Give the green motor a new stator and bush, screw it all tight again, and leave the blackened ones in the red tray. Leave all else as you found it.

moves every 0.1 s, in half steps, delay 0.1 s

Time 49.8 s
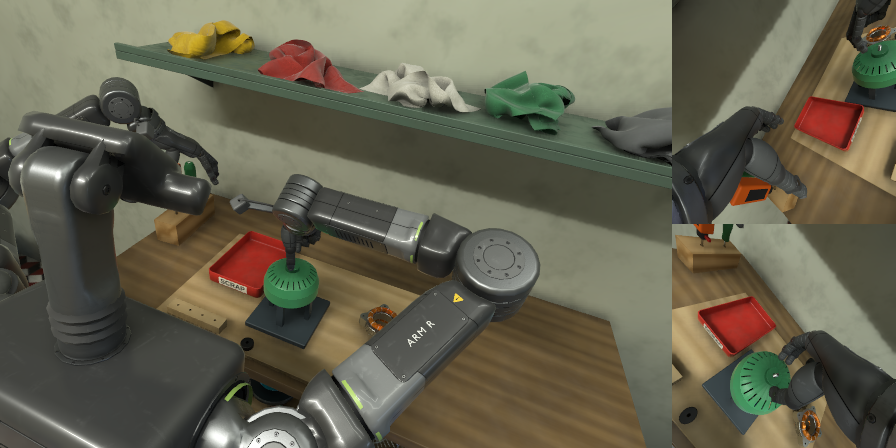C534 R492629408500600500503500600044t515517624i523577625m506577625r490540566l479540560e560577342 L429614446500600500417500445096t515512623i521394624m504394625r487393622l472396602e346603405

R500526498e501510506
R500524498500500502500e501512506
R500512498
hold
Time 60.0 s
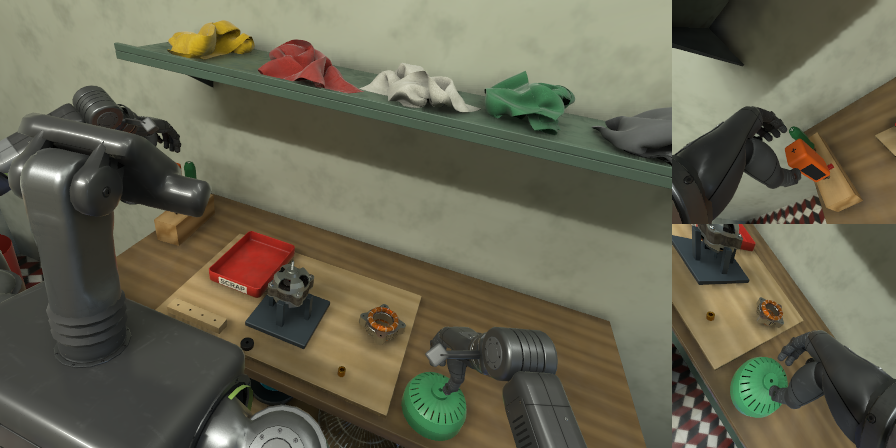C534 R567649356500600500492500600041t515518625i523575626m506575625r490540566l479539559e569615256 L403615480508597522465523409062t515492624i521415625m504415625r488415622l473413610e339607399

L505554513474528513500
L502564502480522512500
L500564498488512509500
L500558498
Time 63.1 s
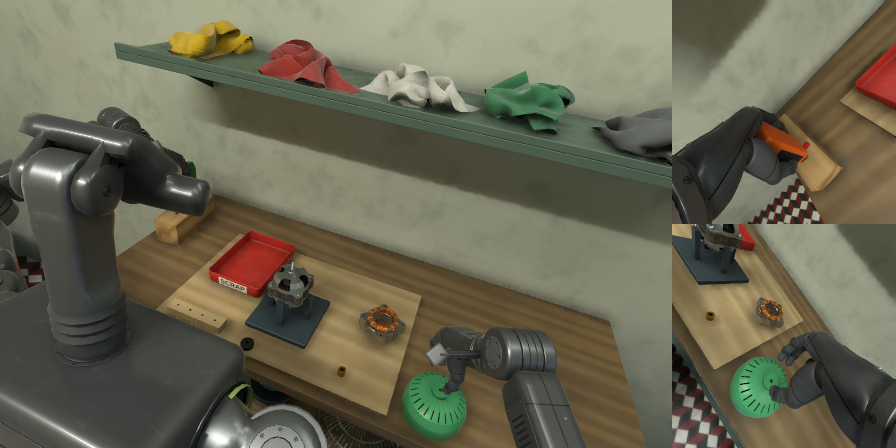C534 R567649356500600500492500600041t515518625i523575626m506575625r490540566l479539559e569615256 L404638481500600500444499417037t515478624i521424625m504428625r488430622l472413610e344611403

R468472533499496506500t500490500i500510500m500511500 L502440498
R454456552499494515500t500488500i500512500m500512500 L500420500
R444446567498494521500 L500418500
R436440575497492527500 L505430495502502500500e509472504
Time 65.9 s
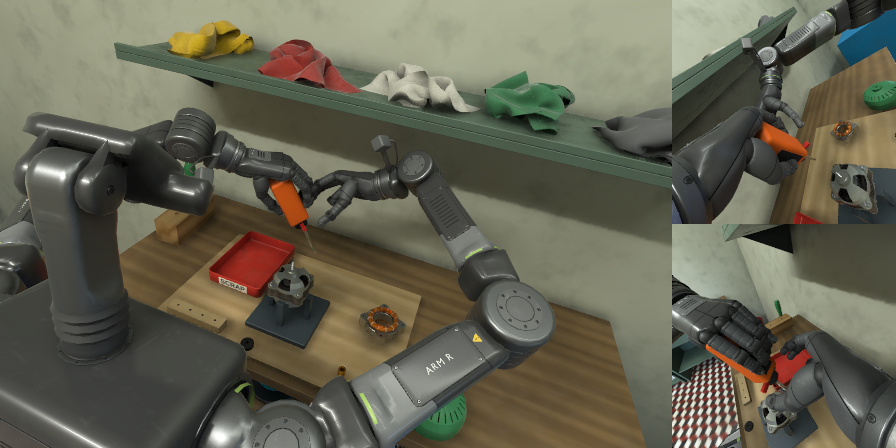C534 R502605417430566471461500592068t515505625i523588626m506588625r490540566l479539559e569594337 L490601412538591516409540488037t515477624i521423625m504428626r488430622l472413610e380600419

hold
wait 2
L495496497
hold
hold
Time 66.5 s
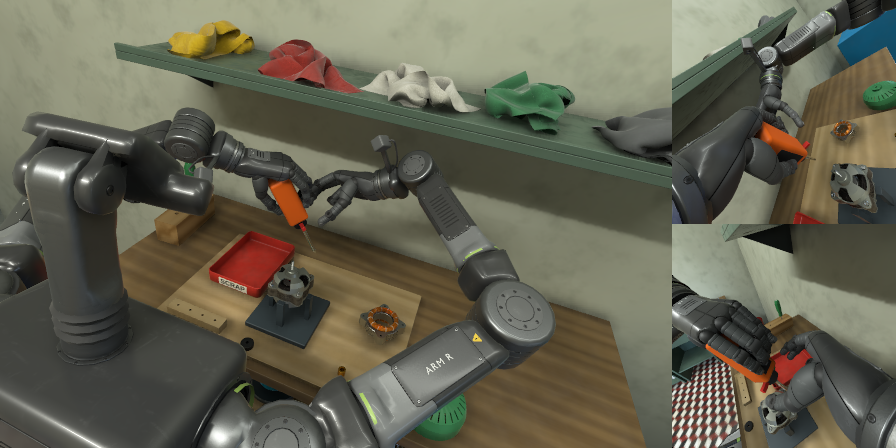C534 R503605417430566471461500592068t515505625i523588626m506588625r490540566l479539559e569594337 L489601412538591516409540488037t515477624i521423625m504428626r488430622l472413610e380600419

hold
R481514496
R463528491498498498500
R457534488
R463530489
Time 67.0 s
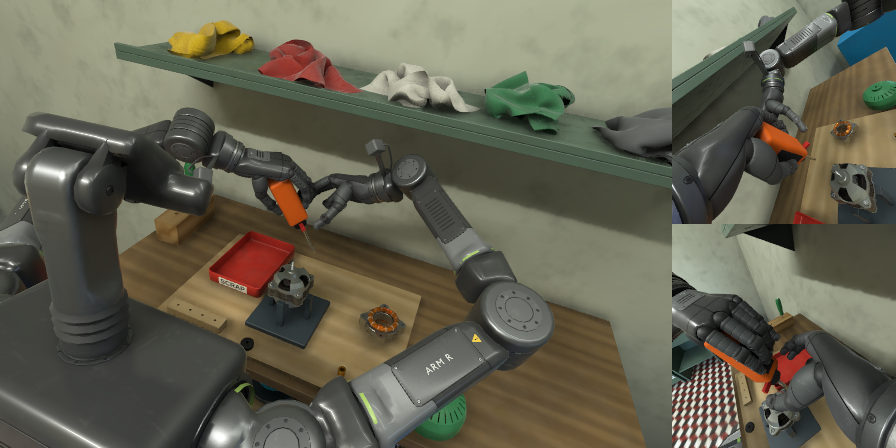C534 R499608417431566470461501592068t515505625i523588626m506588625r490540566l479539559e569595338 L489601412538591516409540488037t515477624i521423625m504428626r488430622l472413610e380600419

R473520499
R482508510 L500496498
R485502517
R488500519 Lt506460484m500517494r500506498
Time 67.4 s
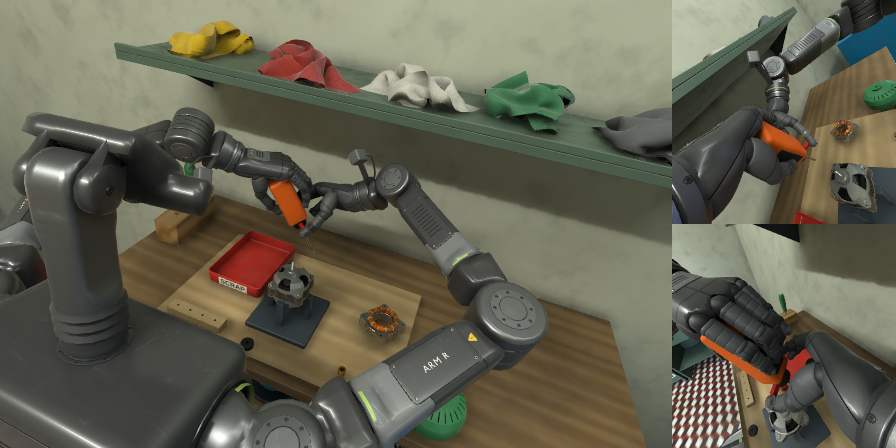C534 R493612417431566469460501592070t515503624i523588626m506588625r490540566l479539559e568597340 L489601412538591516409540488037t514478624i521424625m504428626r488430622l472413610e380600419

R490498512t500505500
R498496502
R508494488 Lr500502499
R518488478t500505500e512492479
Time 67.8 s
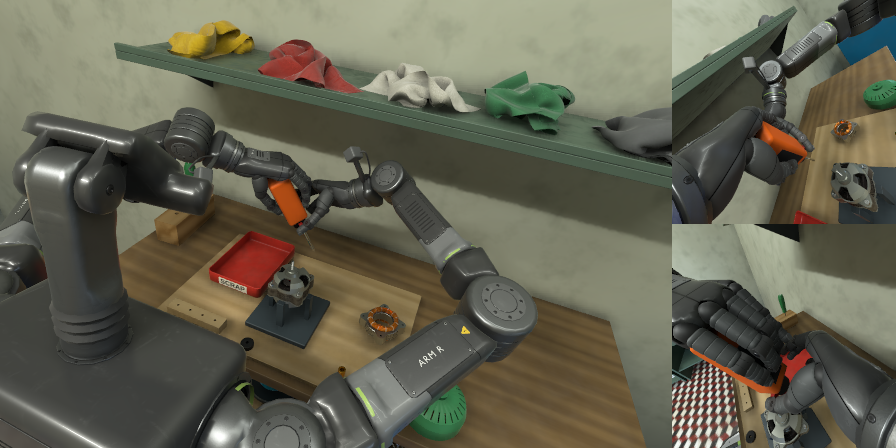C534 R492613419431566469460501592071t515502624i523588626m506588625r490540566l479539559e567597342 L489601412538591516409540488037t515478624i520424625m503428625r487432621l472413610e380600419

R528476488t500505500
R533468501t500501500 Lt503460484r501503500
R529468510t500499500
R520476508
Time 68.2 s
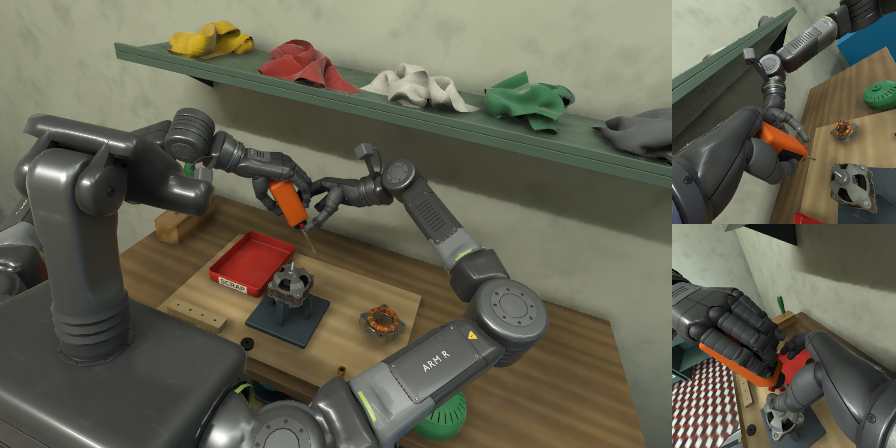C534 R498608418431566469461501592066t515507624i523588626m506588625r490540566l479539559e568595340 L489601412538591516409540488037t516478624i520423625m503428625r488432621l472413610e380600419

R509486504 Lt502460484r499500500
Rt500499500
hold
R499498496
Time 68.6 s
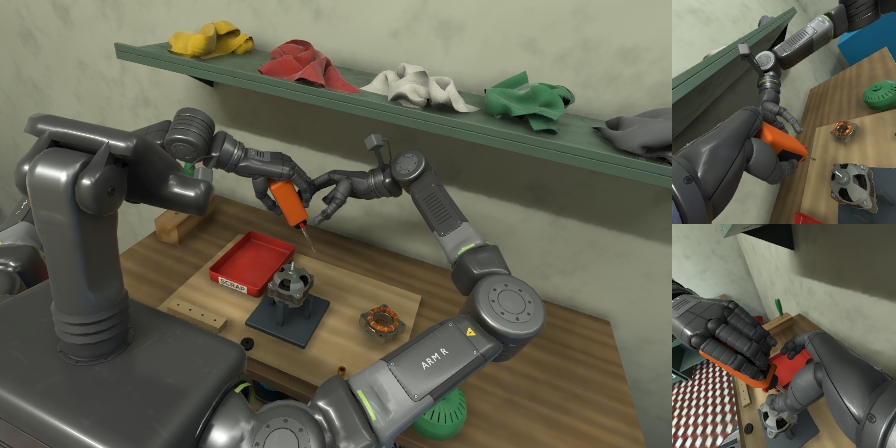C534 R500606419431566469460501592067t515506624i523588626m506588625r490540566l479539559e567594340 L489601412538591516409540488037t516478624i520423625m503428625r487432621l472413610e380600419

hold
R506492499502500498500
R519484502501502496500 Li501518496r501502499
R538484496504504489500 L505496497499500504500
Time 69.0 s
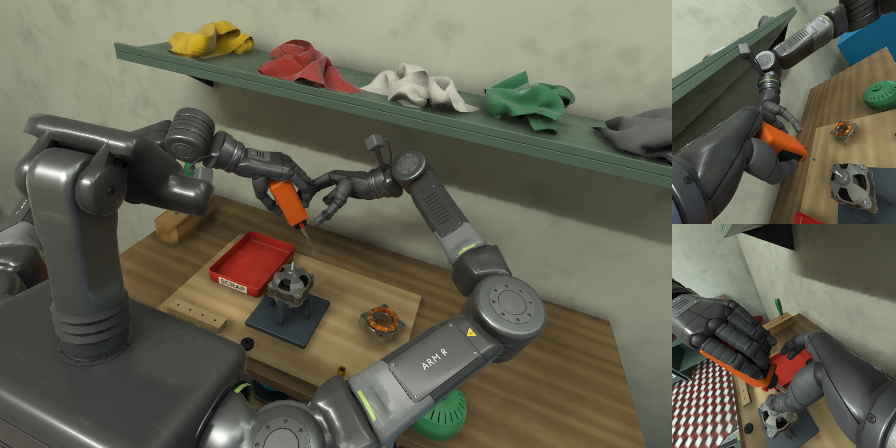C534 R501606419431566469460501592067t515506624i523588626m506588625r490540566l479539559e567594340 L489601412538591516409540488037t516478624i520423625m503428625r487431621l472413610e380600419

R557498478508504480500 L518494498495500513500
R577510460514506470500e527482443 L535492499491502524500t502460484r500504499
R597516447517508462500e533482424 L551494498485500538500
R608516441517510456500e529484414 L556492497484500542500
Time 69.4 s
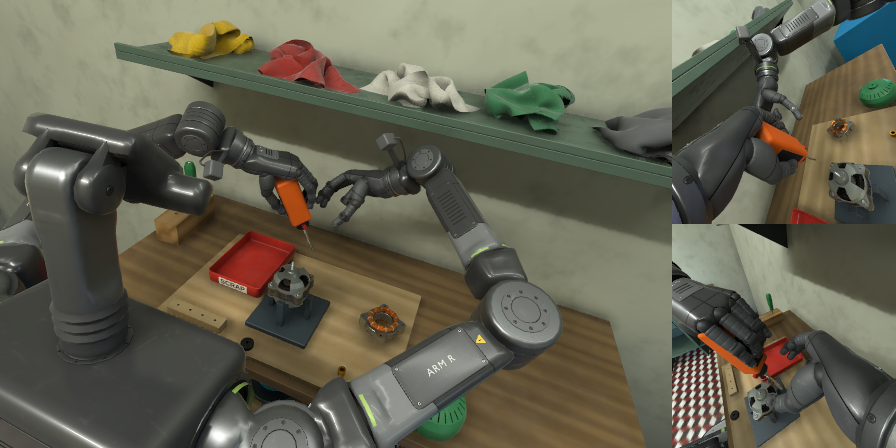C534 R512606416440576476464501593067t515506624i523588626m506588625r490540566l479539559e571592333 L492601412530595512406531487037t515478624i521424625m504428625r488432621l472413610e387596419

R610514440517510452500 L553488497486500540500
R609510443516510450500 L539492500490500529500
R605508446516508450500 L522506499493500518500
R601512446513508454500e514508428 L508522500498500509500
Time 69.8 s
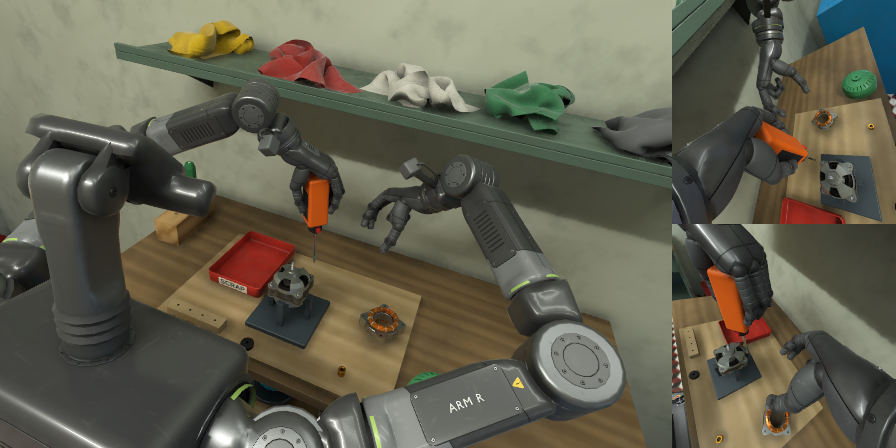C534 R537610405467594490471500596067t515506624i523588626m506588625r490540566l479539559e577590315 L503600411502600502401503486037t515478624i521424625m504428625r487432621l472413610e407586417

R596514450510508459500e510510431 L500534500
R583514456508506468500 L498528498
R561510469504504479500 L496512499
R537504480502502489500
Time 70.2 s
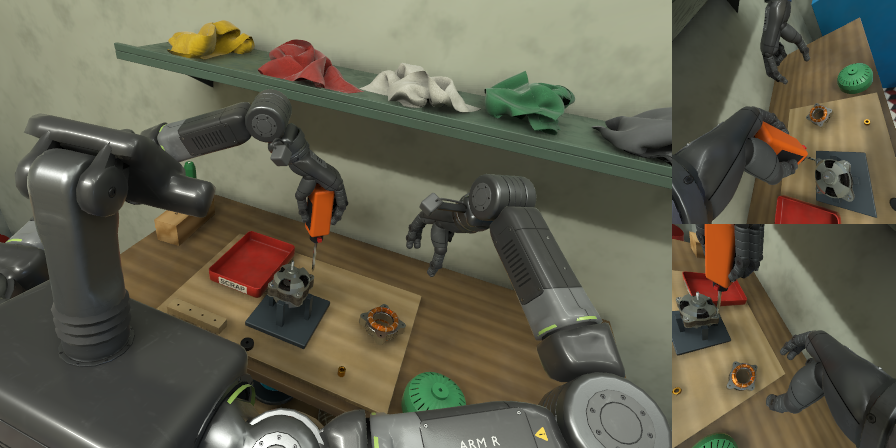C534 R560614394497600499477500597067t515506624i523588626m506588625r490540566l479539559e579593299 L504607411498600501401498486037t515478624i521424625m504428625r487432621l472413610e409589417

R514498491501500496500
hold
L498496498
hold
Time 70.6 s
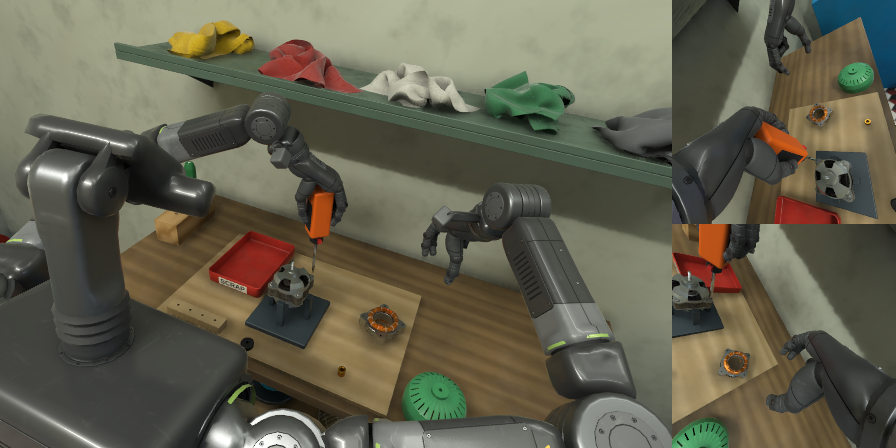C534 R564614392500600500477500597067t515506624i523588626m506588625r490540566l479539559e579594298 L504607412499600501401499486037t515478624i521424625m504428625r487432621l472413610e409589417

R496498499
hold
Li499517496r501503500
R494496499
hold
Lr500501500
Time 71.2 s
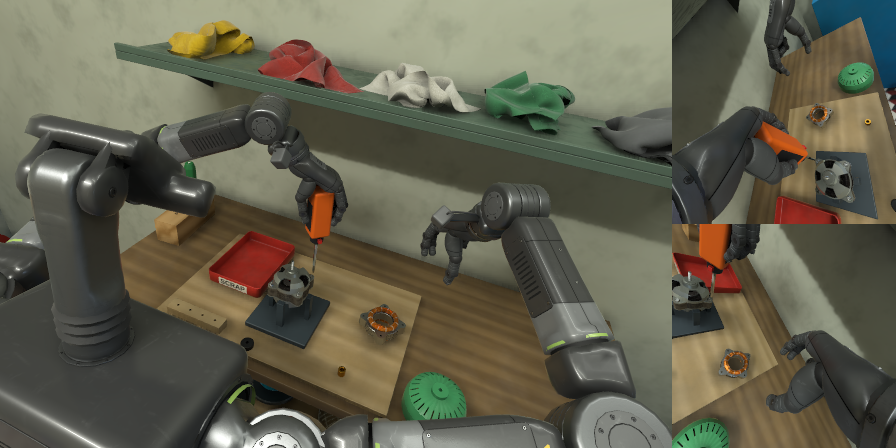C534 R563614393500600500477500597067t515506624i523588626m506588625r490540566l479539559e579594298 L504607411499600501401499486037t515478624i521424625m504428625r488432622l472413610e409589417

hold
hold
L493500497
L489506498498500500500
L489508498
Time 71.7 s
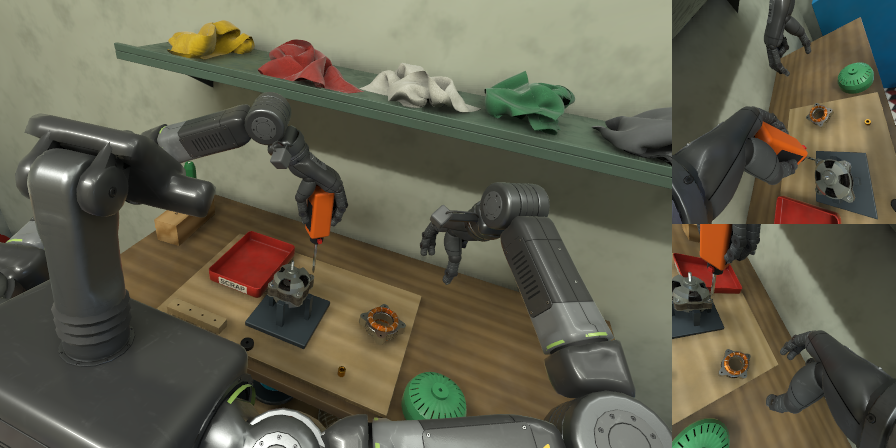C534 R563614393500600500477500597067t515506624i523588626m506588625r490540566l479539559e579594298 L504607411499600501401499486037t515478624i521424625m504428625r488431622l472413610e409589417

L494506499
hold
L498498498
hold
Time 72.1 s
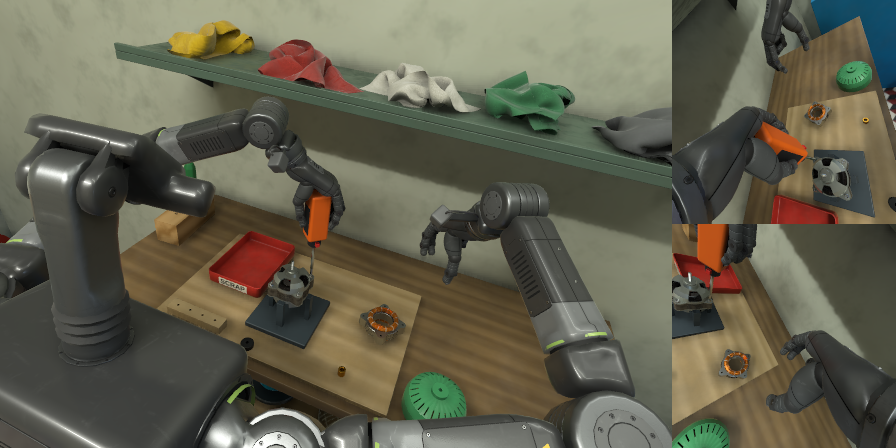C534 R563614393500600500477500597067t515506624i523588626m506588625r490540566l479539559e579594298 L503609411498600500401498486037t515478624i521424625m504428625r488431622l472413610e408591418

hold
hold
hold
L496498499
hold
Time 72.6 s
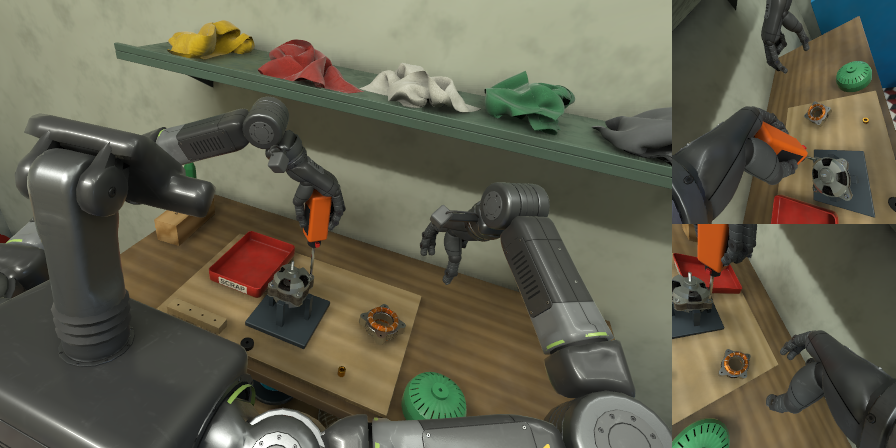C534 R563614393500600500477500597067t515506624i523588626m506588625r490540566l479539559e579594298 L503609411498600500401498486037t515478624i521424625m504428625r488431622l472413610e408591418

hold
L496502499
L496506499
L496512499
L498514498
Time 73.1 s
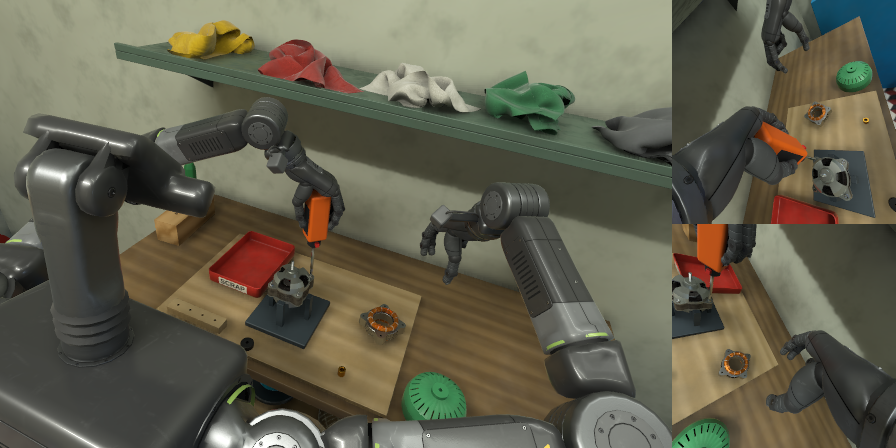C534 R563614392500600500477500597067t515506624i523588626m506588625r490540566l479539559e579594298 L503609411499600500401499486037t514478624i521424625m504428625r488431622l472413610e407591418

L498516500
hold
hold
hold
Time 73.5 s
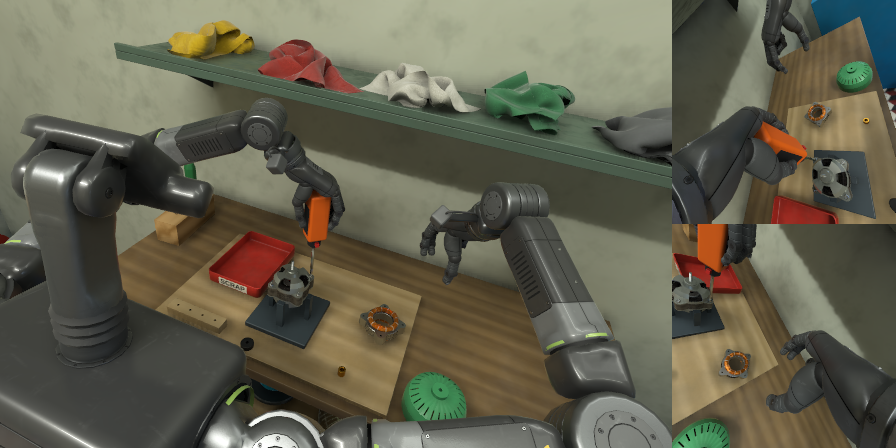C534 R563614392500600500477500597067t515506624i523588626m506588625r490540566l479539559e579594298 L503609411499600500401499486036t514478624i521424625m504428625r488431622l472413610e407591418

hold
L496516501
hold
L496516501
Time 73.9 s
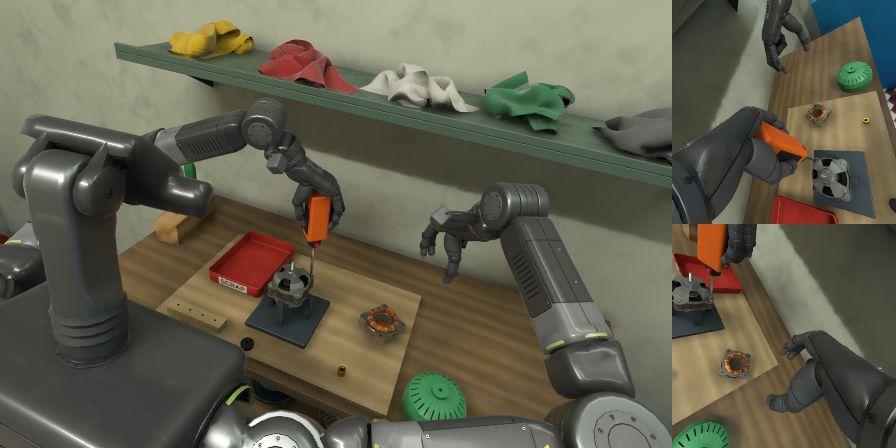C534 R563614392500600500477500597067t515506624i523588626m506588625r490540566l479539559e579594298 L503609411499600500401499486036t514478624i521424625m504428625r488431622l472413610e408591418

Lm501517494r500503499
hold
hold
hold
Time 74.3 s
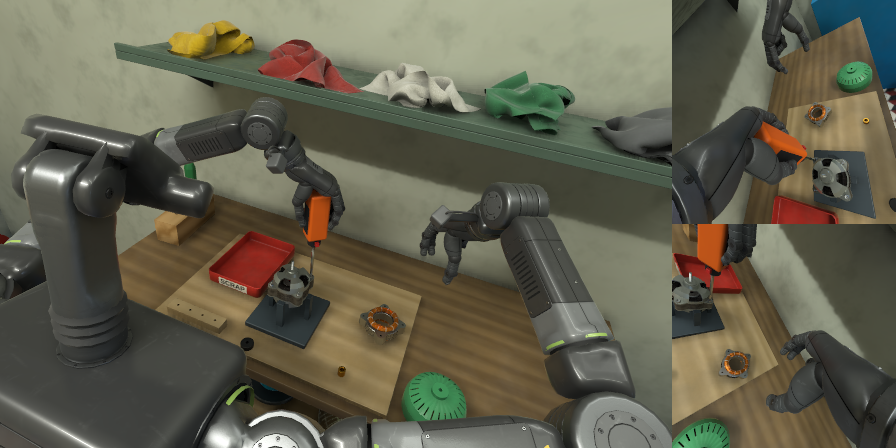C534 R563614392500600500477500597067t515506624i523588626m506588625r490540566l479539559e579594298 L503609411499600500401499486036t514478624i521424625m504428625r487431621l472413610e408591418

hold
Lt505460484i500519496m501514496r500504499
hold
hold
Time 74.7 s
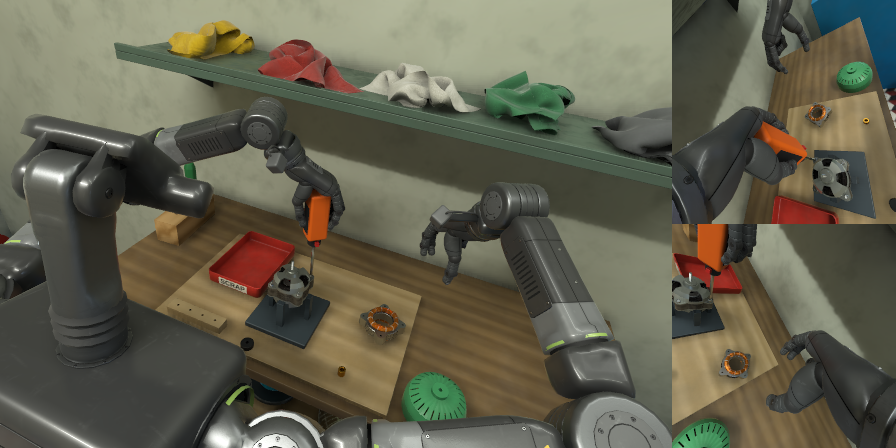C534 R563614392500600500477500597067t515506624i523588626m506588625r490540566l479539559e579594298 L503609411499600500401499486037t514478624i521424625m504428625r487431621l472413610e408591418

hold
hold
hold
hold
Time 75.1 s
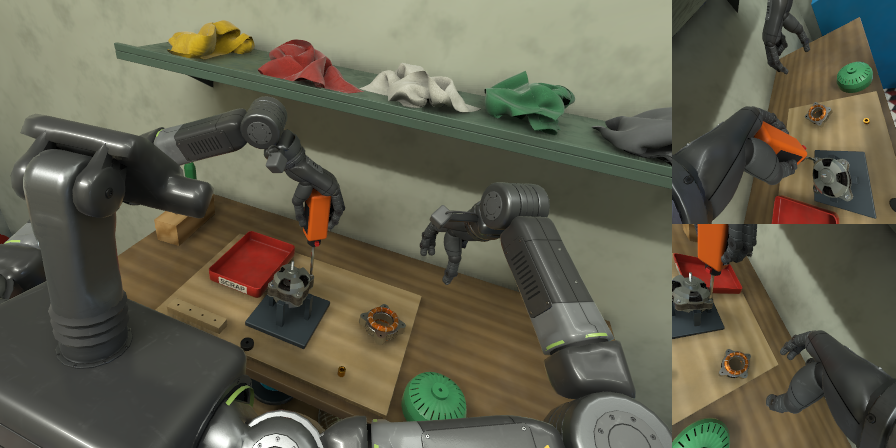C534 R563614392500600500477500597067t515506624i523588626m506588625r490540566l479539559e579594298 L503609411499600500401500486037t514478624i521424625m504428625r487431621l472413610e407591418

hold
hold
hold
hold
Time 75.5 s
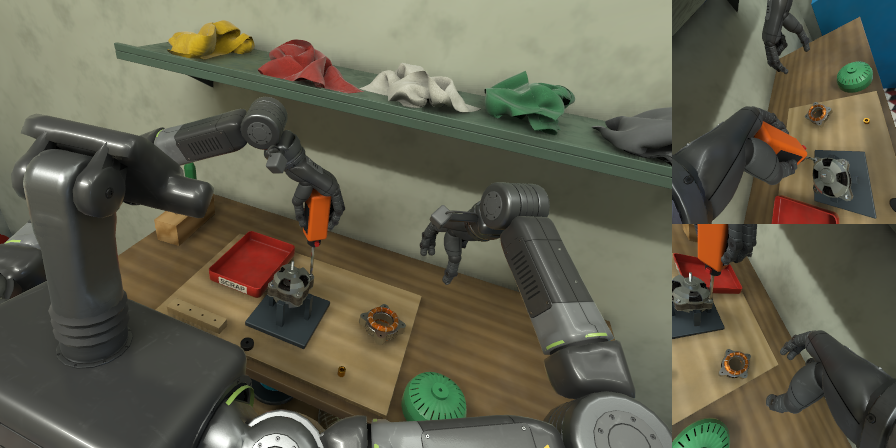C534 R563614392500600500477500597067t515506624i523588626m506588625r490540566l479539559e579594298 L503609411499600501401499486037t514478624i521424625m504428625r487431621l472413610e407591418

hold
hold
hold
L498514500498486502500
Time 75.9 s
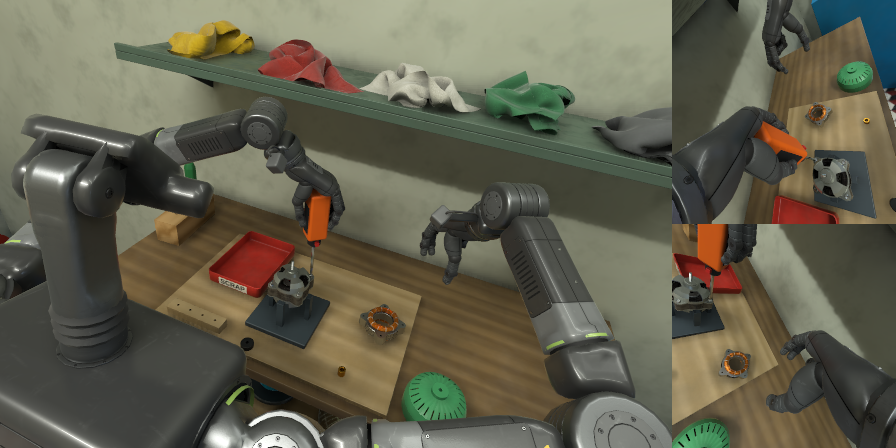C534 R563614392500600500477500597067t515506624i523588626m506588625r490540566l479539559e579594298 L503609411499600501401499486037t514478624i521424625m504428625r487431621l472413610e407591418

L498508500498474502500
L498500500498466502500
L498492500500468500500e498472492
L493476504500480500500
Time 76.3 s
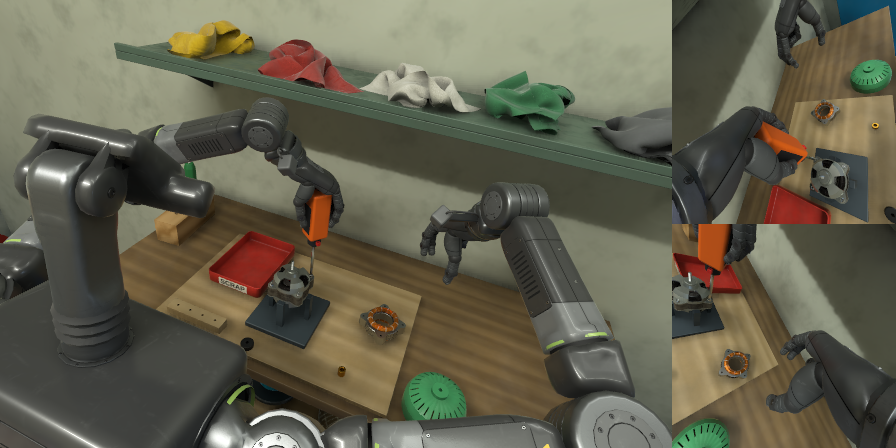C534 R563614393500600500477500597067t515506624i523588626m506588625r490540566l479539559e579594298 L503609412498600500405498468037t515478624i521424625m504428626r487431621l472413610e408588417

L484462510500498500500
L466468523500514500500
L448484533500524500500
L436496527500528500500
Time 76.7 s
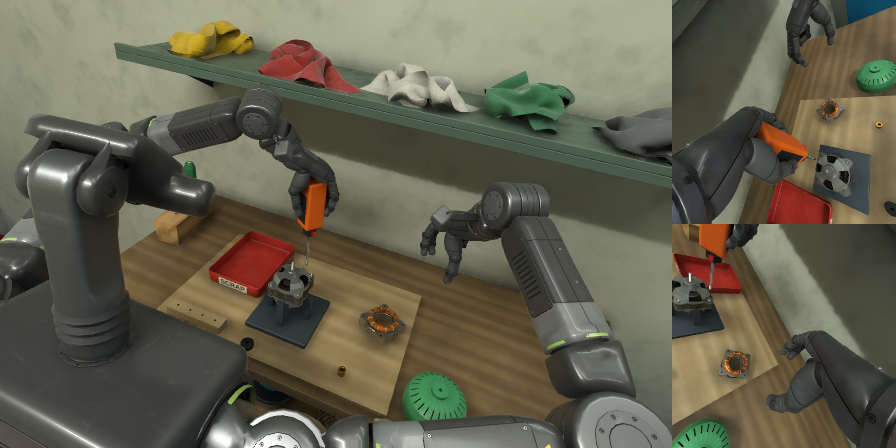C534 R563614392500600500477500597067t515506624i523588626m506588625r490540566l479539559e579594298 L497604416498600500404498472037t515478624i521424625m504428626r487431621l472413610e403587417

L437500511500526500500
L455510499500518500500
R499498496 L475518497500510500500
L489514496
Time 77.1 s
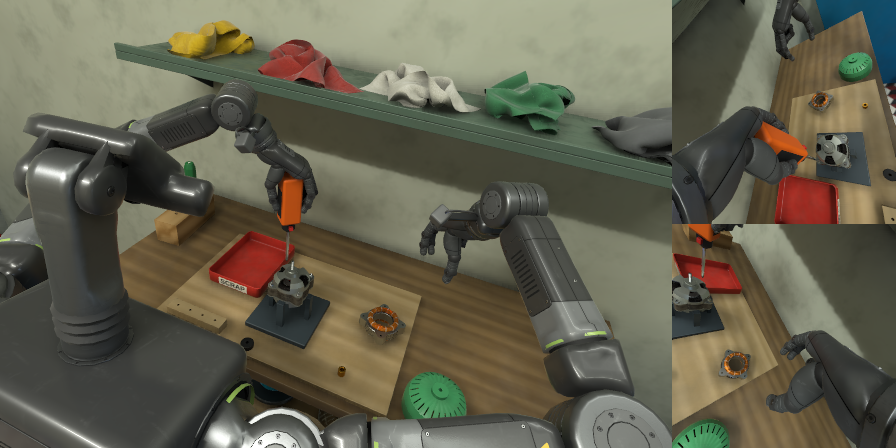C534 R563614393500600500477500597067t515506624i523588626m506588625r490540566l479539559e579594298 L488606418498600500401498485037t515478624i521424625m504428626r487431621l472413610e395591419

hold
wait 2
L498500498
L500506498502500500500
L500510498
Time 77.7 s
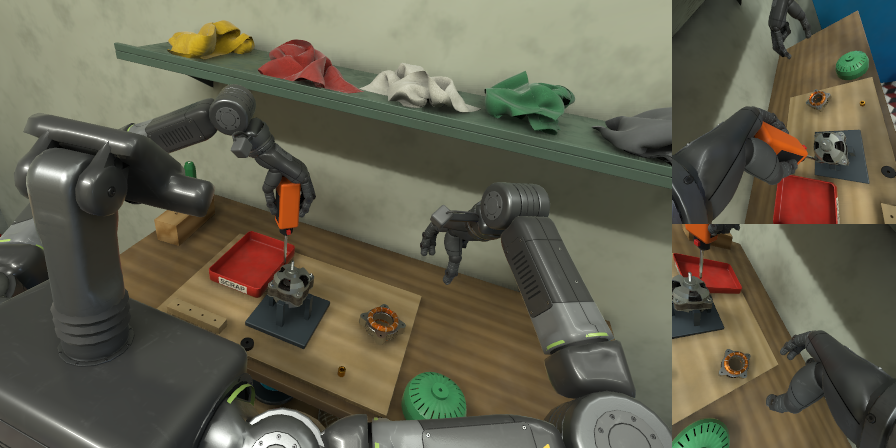C534 R563614392500600500477500597067t515506624i523588626m506588625r490540566l479539559e579594298 L487607418498600500401498486037t515478624i521424625m504428626r487431621l472413610e394592419

L498508498
hold
hold
hold
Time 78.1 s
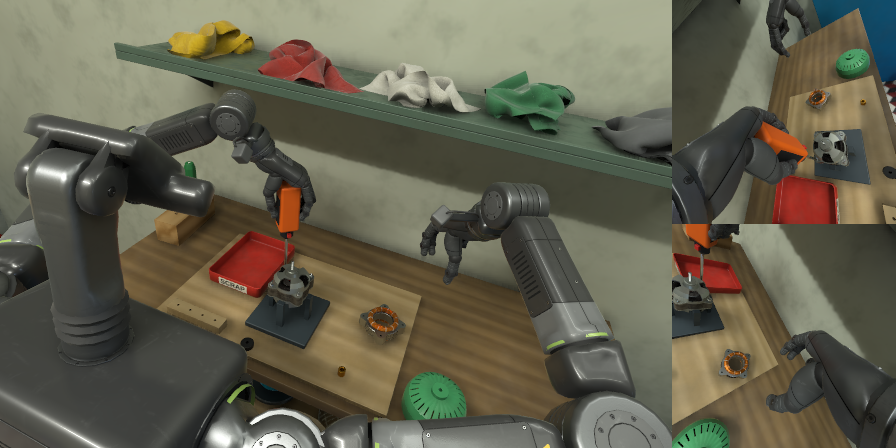C534 R563614392500600500477500597067t515506624i523588626m506588625r490540566l479539559e579594298 L488609417498600501401499486037t515478624i521424625m504428626r487431621l472413610e394593419

L498502498
L498506498
L498512498
L498514500500500500500
hold
L496514501
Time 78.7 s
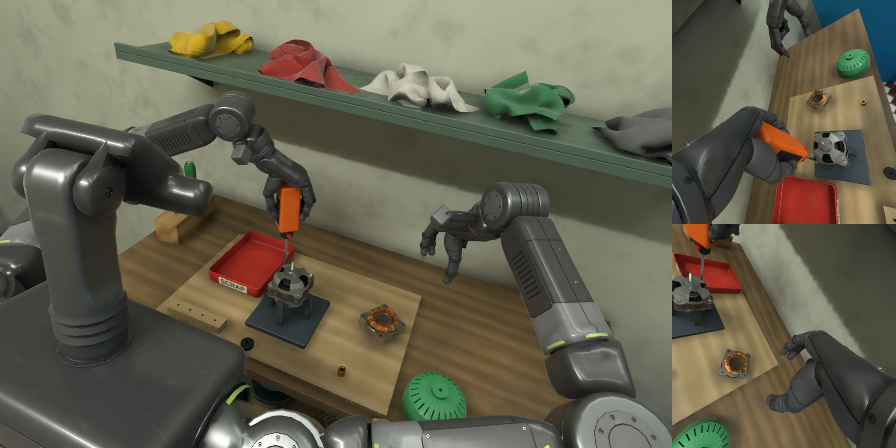C534 R563614392500600500477500597067t515506624i523588626m506588625r490540566l479539559e579594298 L488609417499600501401499486037t515478624i522424625m505428626r487431621l472413610e394594419

hold
hold
Lm500515495r501506499
hold
